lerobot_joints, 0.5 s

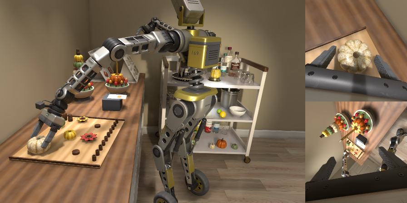R joints 86 25 -56 53 -66 96 -133, 557 -97 395, -12 75 -65, -26 -65 -71, 110. L joints 45 88 -115 47 97 -17 73, 129 854 53, -2 61 -79, 100 4 0, 98. Torso joints 438. Base. Camera -742 1089 520, 66 -67 -34, -71 -71 4
{"right_j1.pos": 86.2, "right_j2.pos": 25.2, "right_j3.pos": -55.6, "right_j4.pos": 52.7, "right_j5.pos": -65.6, "right_j6.pos": 96.1, "right_j7.pos": -133.3, "right_grip.pos": 100, "left_j1.pos": 45.1, "left_j2.pos": 88.4, "left_j3.pos": -115.2, "left_j4.pos": 46.7, "left_j5.pos": 97.1, "left_j6.pos": -17.5, "left_j7.pos": 72.6, "left_grip.pos": 89, "t1.pos": 438.1, "forward.pos": 0.0, "left.pos": 0.0, "turn_left.pos": 0.0}

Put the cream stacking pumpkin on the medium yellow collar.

{"right_j1.pos": 86.2, "right_j2.pos": 25.2, "right_j3.pos": -55.6, "right_j4.pos": 52.7, "right_j5.pos": -65.6, "right_j6.pos": 96.1, "right_j7.pos": -133.3, "right_grip.pos": 100, "left_j1.pos": 42.4, "left_j2.pos": 85.9, "left_j3.pos": -116.1, "left_j4.pos": 43.9, "left_j5.pos": 103.0, "left_j6.pos": -15.5, "left_j7.pos": 69.3, "left_grip.pos": 72, "t1.pos": 438.1, "forward.pos": -0.3, "left.pos": 0.0, "turn_left.pos": 0.0}
